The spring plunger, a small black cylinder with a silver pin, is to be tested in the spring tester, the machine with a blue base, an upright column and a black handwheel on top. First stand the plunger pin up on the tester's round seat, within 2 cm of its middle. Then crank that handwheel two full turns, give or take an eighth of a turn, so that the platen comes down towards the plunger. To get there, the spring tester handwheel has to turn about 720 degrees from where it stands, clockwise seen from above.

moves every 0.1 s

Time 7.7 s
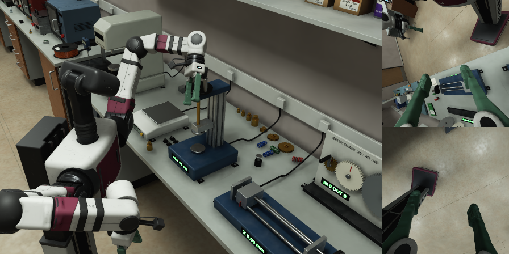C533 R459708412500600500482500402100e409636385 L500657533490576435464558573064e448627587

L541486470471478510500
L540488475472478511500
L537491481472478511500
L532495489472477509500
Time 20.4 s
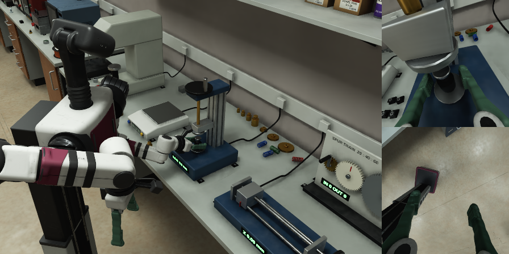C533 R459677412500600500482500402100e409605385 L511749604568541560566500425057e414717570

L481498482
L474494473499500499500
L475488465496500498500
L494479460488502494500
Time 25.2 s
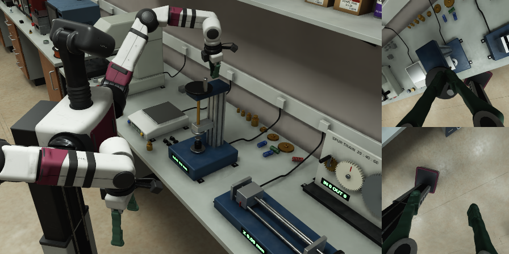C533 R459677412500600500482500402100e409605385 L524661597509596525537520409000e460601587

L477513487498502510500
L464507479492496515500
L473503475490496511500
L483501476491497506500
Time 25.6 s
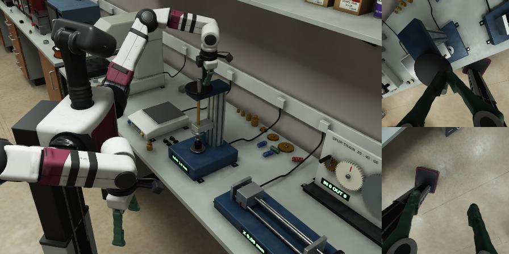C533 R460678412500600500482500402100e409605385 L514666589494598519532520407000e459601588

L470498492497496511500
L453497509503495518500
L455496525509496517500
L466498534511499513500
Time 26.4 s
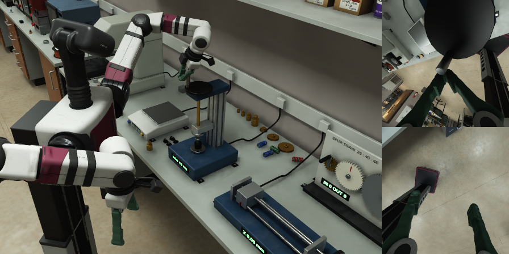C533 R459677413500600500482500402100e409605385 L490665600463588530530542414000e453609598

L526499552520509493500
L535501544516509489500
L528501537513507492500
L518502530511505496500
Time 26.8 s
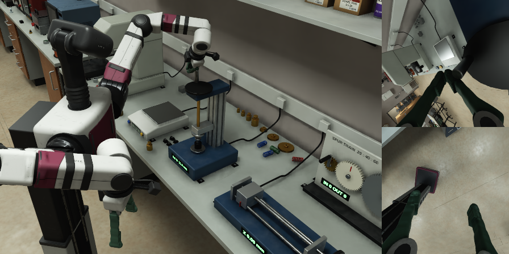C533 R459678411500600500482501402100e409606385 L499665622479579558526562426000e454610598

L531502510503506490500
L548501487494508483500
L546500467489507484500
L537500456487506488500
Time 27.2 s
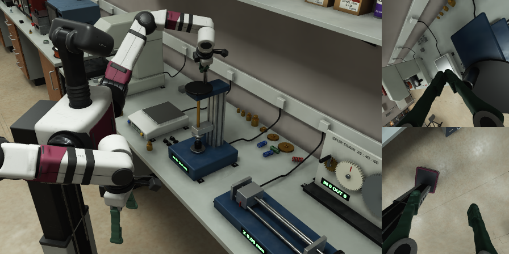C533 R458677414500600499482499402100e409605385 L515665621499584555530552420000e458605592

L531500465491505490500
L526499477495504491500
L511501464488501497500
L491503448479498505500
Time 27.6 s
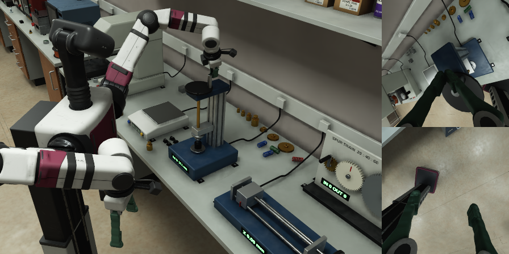C533 R459678411500600500481500402100e408605385 L524665608511589545531540413000e461602588

L473503454480495511500
L462501465485494513500
L470500471488496509500
L480499474490497505500
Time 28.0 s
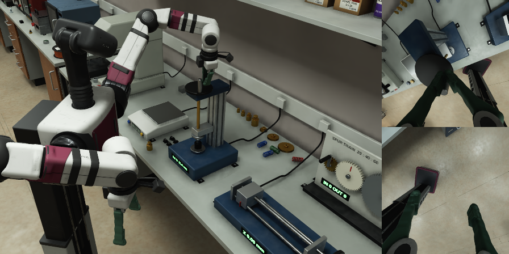C533 R460677413500600500482500402100e409604386 L515666591495598521532522408000e458602588

L469497489497496511500
L454497508503495519500
L458498525509497518500
L468499534511498513500
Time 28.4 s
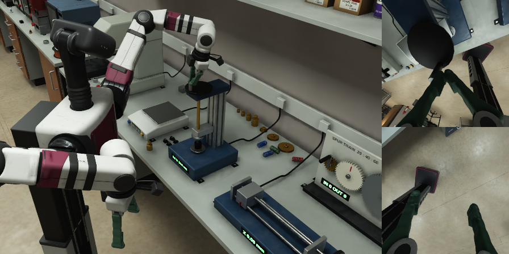C533 R460678411500600501482501402100e409605385 L499665590473594522532530410000e456604593

L471499527507498510500
L473500518505498509500
L489500534512502504500
L510499553520507498500
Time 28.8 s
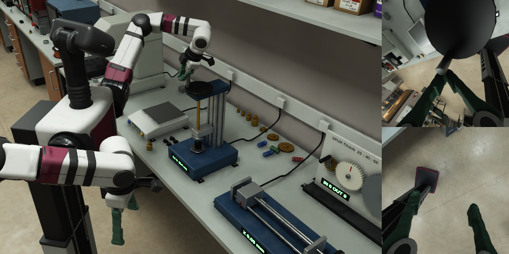C533 R459677413500600500482500402100e409605385 L490665604464587534529545416000e453609598

L527500551520509492500
L537501543517509489500
L529501537514507493500
L519502531510505496500
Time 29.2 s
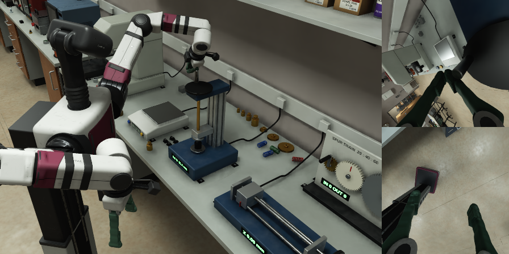C533 R458678411501600500481501402100e409606384 L499665622479578558526562426000e455609598

L531502511502506490500
L547501487494509483500
L545501467489508484500
L536500457487505488500
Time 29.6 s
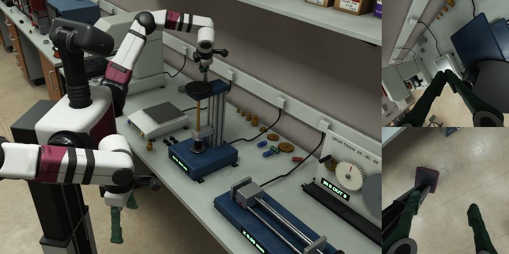C533 R458677414500600499482499402100e409605385 L515665621500584555530552420000e458605592

L531499465491504490500
L526499475495504492500
L509501460487501498500
L490503443478497505500
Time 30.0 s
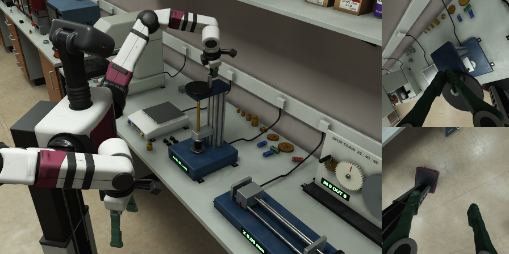C533 R459678411500600500481500402100e408605385 L524665605510591541530536412000e461602588

L485502460483497505500
L489500486493499502500
L493499496
hold
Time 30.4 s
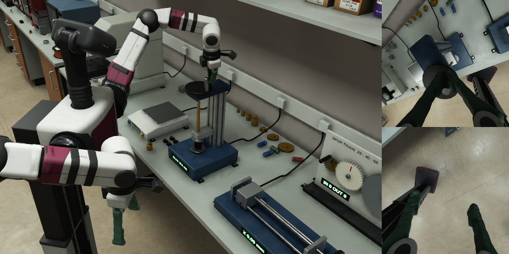C533 R460677413500600500482500402100e409604385 L521666595505596527531524408000e460601587

hold
hold
hold
L497487499499500501540
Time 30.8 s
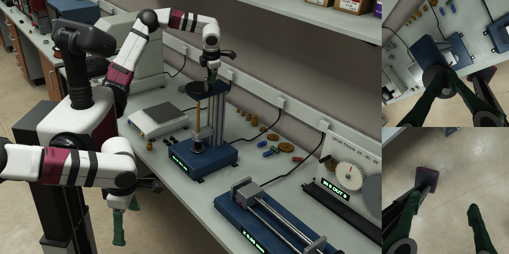C533 R460678412500600500482500402100e409604385 L521666595505596527531524408000e460601588

L498475500499500501540
L498470498500500500540
L495474495500499501540
L487482490498499503540
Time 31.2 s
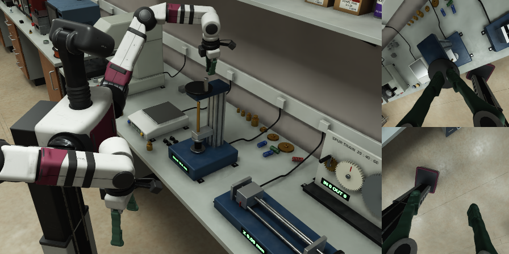C533 R459677412500600500482500402100e409605385 L519654594503597526532524408011e458599585

L479490484497499505540
L469495478496498507540
L463496474494498508540
L463496474494498508540
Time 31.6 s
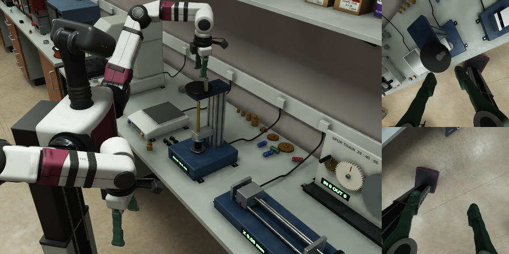C533 R459677412500600500482500402100e409605385 L509651586496598521531521407042e452598588

L467497477495498508540
L474498481496498507540
L480499485497499505536
L489500491498500503500
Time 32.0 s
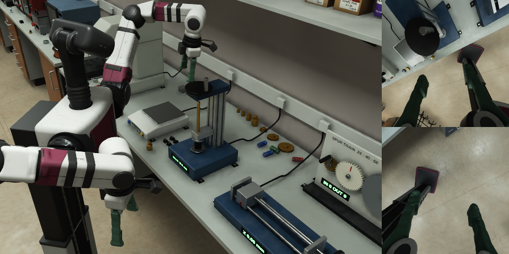C533 R459677412500600500482500402100e409605385 L495650576486598514532518407082e448599591

L497500497499500502500
hold
hold
hold
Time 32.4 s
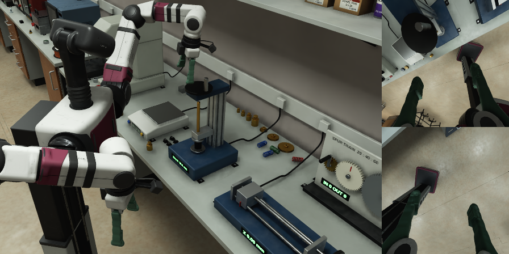C533 R459677412500600500482500402100e409605385 L494650576484598514531518407100e448599590

hold
hold
hold
hold
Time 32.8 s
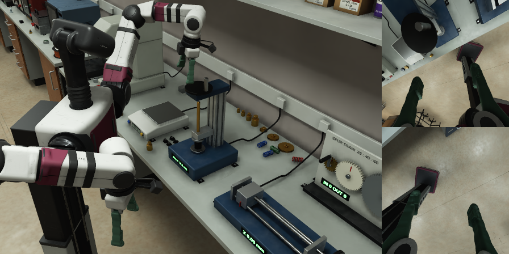C533 R459677412500600500482500402100e409605385 L494650576484598513531518407100e448599590

hold
hold
hold
hold
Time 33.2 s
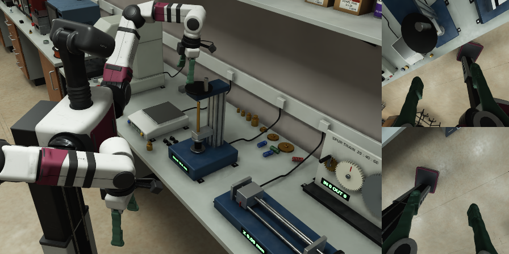C533 R459677412500600500482500402100e409605385 L494650576484598513531518407100e448599590

done
